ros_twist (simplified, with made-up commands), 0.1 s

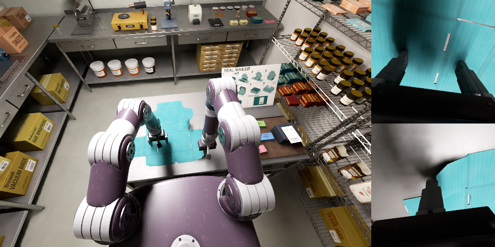R 358 -181 38, 0 0 -100, 0 100 0, 0. L 467 97 15, 0 0 -100, -2 100 0, 90. Base. Head -8 56. Camera 7 -11 891, 55 -8 -83, -14 -99 0

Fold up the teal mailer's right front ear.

right_twist: {linear: {x: -0.002, y: 0.107, z: 0.076}, angular: {x: 0.00, y: 0.00, z: 0.00}}
right_gripper: {position: 0.000}
left_twist: {linear: {x: 0.000, y: 0.000, z: 0.000}, angular: {x: 0.00, y: 0.00, z: 0.00}}
left_gripper: {position: 0.090}
cmd_vel: {linear: {x: 0.000, y: 0.000}, angular: {z: 0.00}}
head: {pan: 0.00, tilt: 0.00}
